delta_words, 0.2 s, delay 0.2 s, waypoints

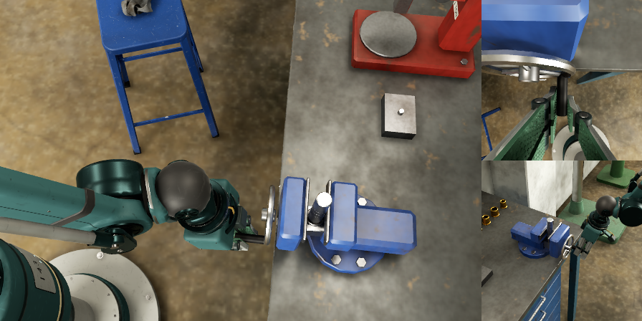R -5 925 218, 28 96 -1, -11 2 -99, 16. Camera 957, 0 92 39, 100 1 0

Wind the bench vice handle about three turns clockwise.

R right 11 down 13 away 70 tipnear 1 tipleft 2 close 16
